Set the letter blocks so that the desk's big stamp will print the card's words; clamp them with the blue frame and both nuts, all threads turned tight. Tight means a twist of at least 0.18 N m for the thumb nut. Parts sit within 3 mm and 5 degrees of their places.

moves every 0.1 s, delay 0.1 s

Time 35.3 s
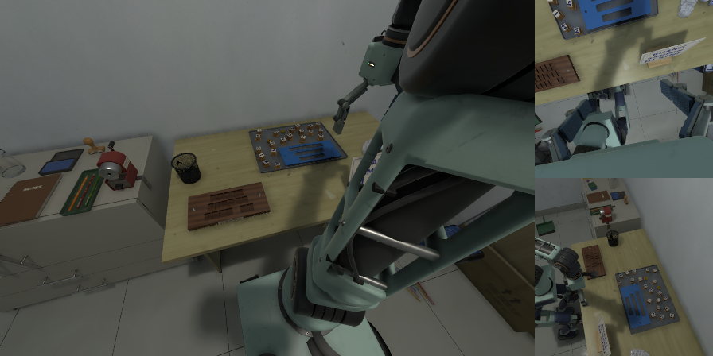C549 R562570352500600499596500527138e526500271

hold
B501499500
B502495500
B503489499
B505484499
B507479499
B509475499
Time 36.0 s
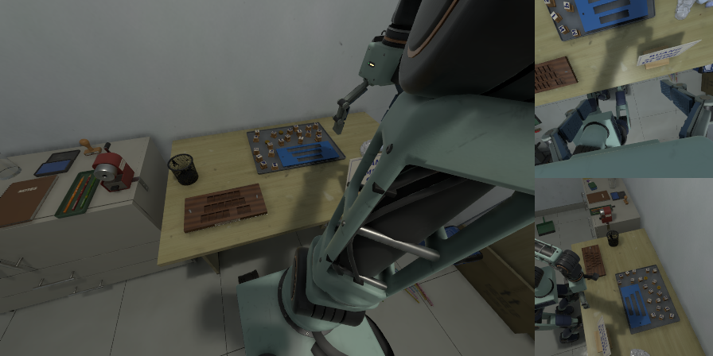C549 R562570352501600499596500527138e527500272

B511472498
B512469498
B512466498
B512464498
B513463498
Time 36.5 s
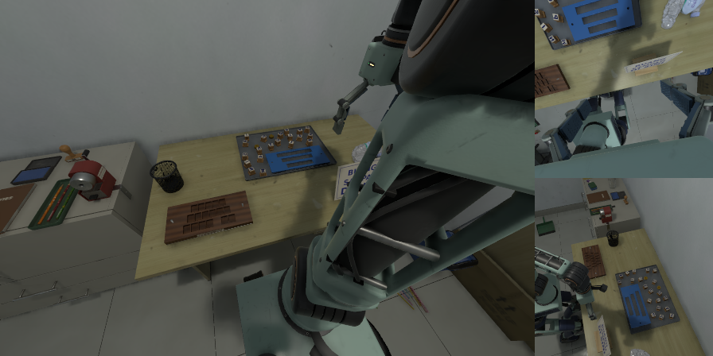C549 R562570352500600499596500527138e527500272

B513463498
B513464497
B512465497
B511467498
B510470499
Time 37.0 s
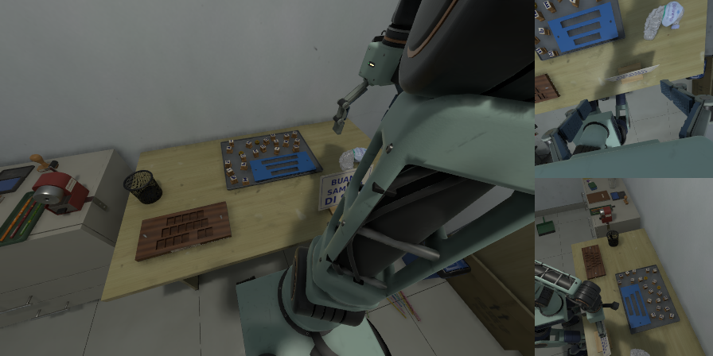C549 R562570352500600499596500527138e527500272

B510474499
B508478499
B507482499
B505487499
B503492499
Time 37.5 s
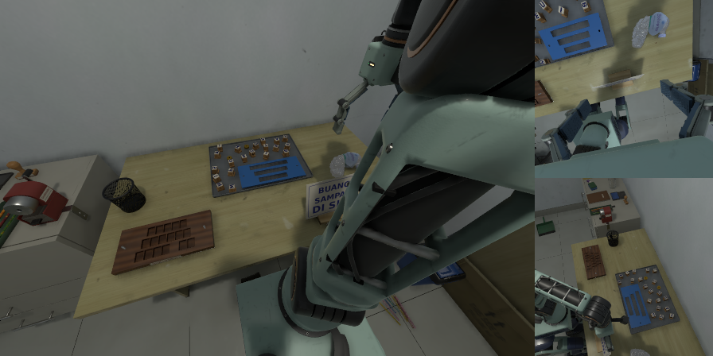C549 R562570352500600499596500527138e526500272

hold
hold
hold
hold
R499501501500501500460
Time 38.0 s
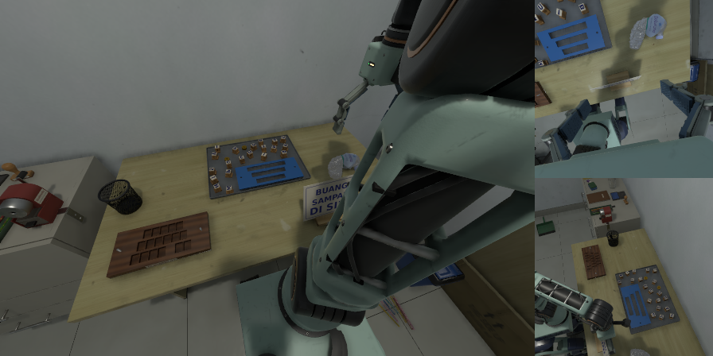C549 R562570352500600499596500527138e526500271

R493504505500507500460
R486508510501516501460
R474515518501528501460
R465520525502538502460
R460523529502543502460
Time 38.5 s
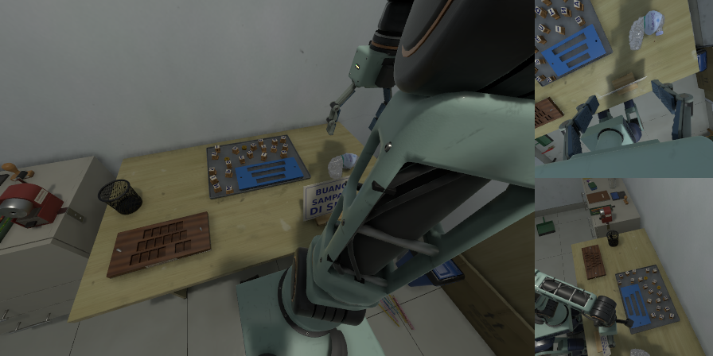C549 R554575358500600500600500496098e525501274

R459523529502545503460
R459523529502545503460
R459523529502546504466
R459523529502546505500
R459523529501545505500
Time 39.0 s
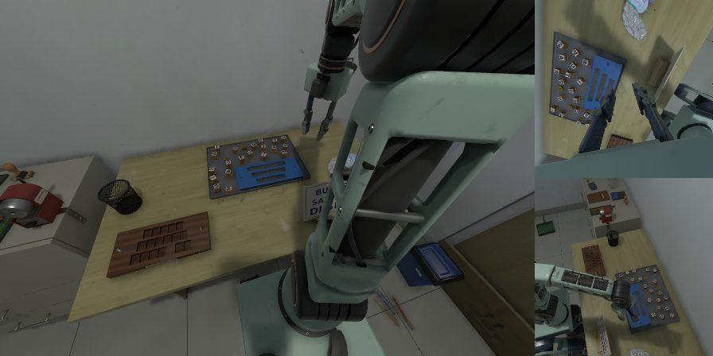C549 R532587373497600505564505423028e523502284

R459524529501545505500
R459524529501545505500
R459523529501545506500
R459523530501546507500
R460523529501546507500
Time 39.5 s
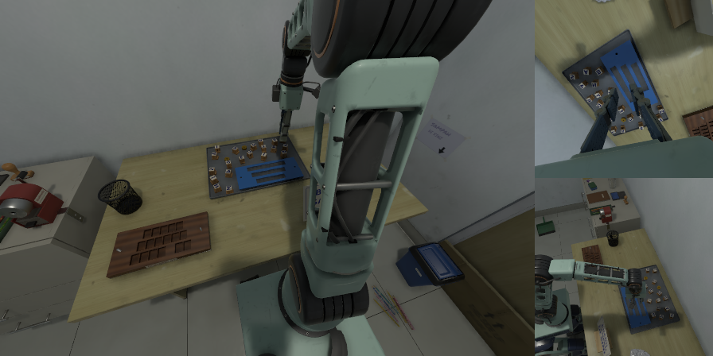C549 R509600389495599509485508402028e517507299

R460523529500545507500
R460523529500544507500
R462521528500542507500
R470516521500533506500
R481511514500522504500
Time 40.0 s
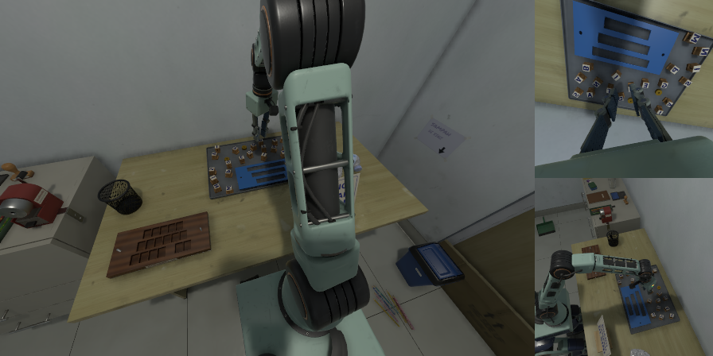C549 R488612404493599514418502443028e505516313

R491505507501511503500
hold
hold
R501500500500500500500
hold
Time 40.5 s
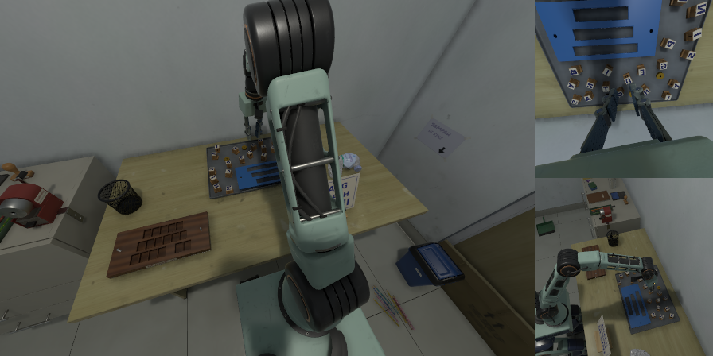C549 R485614407492598516411500455028e504517314

R502501500500496499500
R505502501500489498500
R509505502501478496500
R514509503501466494500
R517510503501458493500
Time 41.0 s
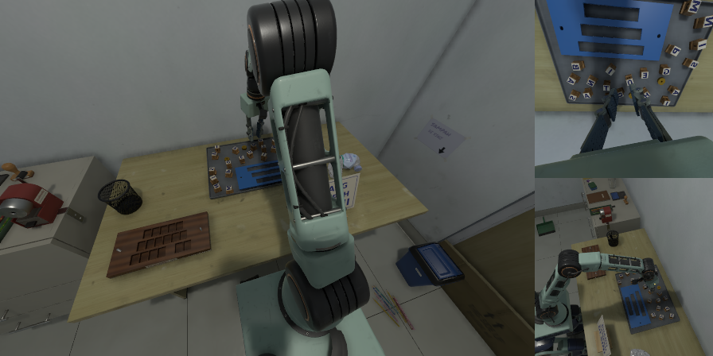C549 R488616408493599514424504435028e506518316

R519511503501455493500
R519511503501454493500
R519511503501454493500
R519511504500454494500
R519511503500455494500
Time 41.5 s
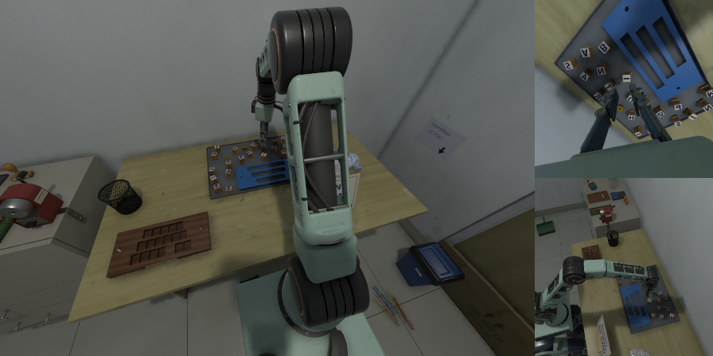C549 R498622409495599510498510400028e513520321

R519512503500454494500
R518510503499454495500
R519511504499454496500e519509512
R519512504499454496500e520509511
R519511503499454496500
